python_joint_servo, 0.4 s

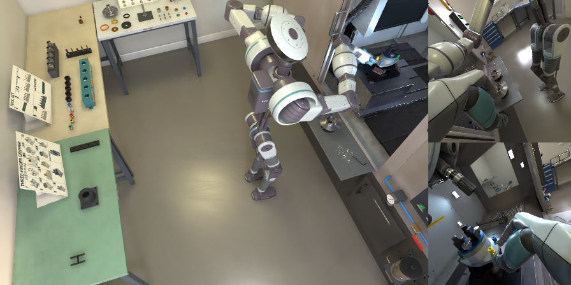R joints 67 -8 -70 73 -13 -115 158, 782 180 292, 85 2 -52, 2 -100 -1, 12, tips 22 35 153, 23 82 155, 9 55 88. L joints 113 99 -119 123 115 -63 -73, 372 419 213, 5 1 -100, -6 100 1, 19, tips 22 -31 153, 23 -85 155, 9 -55 93. Torso joints 570. Base. Camera -615 -1071 1805, 11 52 -84, 96 -28 -5
right.servo_j([1.167, -0.135, -1.222, 1.278, -0.234, -2.005, 2.764])
right.gripper.move(0.012)
right.move_thumb(0.022, 0.035, 0.153)
right.move_index(0.023, 0.082, 0.155)
right.move_middle(0.009, 0.055, 0.088)
left.servo_j([1.971, 1.720, -2.078, 2.143, 2.010, -1.106, -1.269])
left.gripper.move(0.019)
left.move_thumb(0.022, -0.031, 0.153)
left.move_index(0.023, -0.085, 0.155)
left.move_middle(0.009, -0.055, 0.093)
torso.move(0.570)
base.move(0.000, 0.000, 0.000)

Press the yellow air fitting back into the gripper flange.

right.servo_j([0.901, -0.171, -0.988, 1.517, -0.663, -2.009, 2.449])
right.move_index(0.023, 0.081, 0.155)
right.move_middle(0.009, 0.054, 0.092)
left.servo_j([1.969, 1.719, -2.080, 2.143, 2.009, -1.105, -1.268])
left.move_index(0.022, -0.085, 0.154)
